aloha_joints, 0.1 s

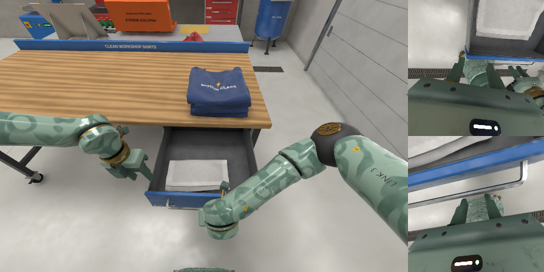R joints 81 10 -127 115 -163 86 100, 314 -42 733, 25 -1 -97, -2 -100 1, 39. L joints 108 52 -126 120 -111 60 44, 403 201 860, 1 -21 -98, -11 -97 21, 50. Torso joints 305. Base. Head 0 49. Camera 157 0 1338, 66 0 -75, 0 -100 0
[1.879, 0.900, -2.194, 2.099, -1.939, 1.048, 0.767, 0.45, 1.415, 0.170, -2.210, 2.004, -2.851, 1.508, 1.744, 0.35, 0.305, 0.000, 0.000, 0.000, 0.001, 0.850]

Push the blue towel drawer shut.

[1.879, 0.900, -2.194, 2.099, -1.940, 1.048, 0.768, 0.45, 1.418, 0.180, -2.203, 1.989, -2.837, 1.492, 1.727, 0.35, 0.305, 0.000, 0.000, 0.000, 0.000, 0.850]
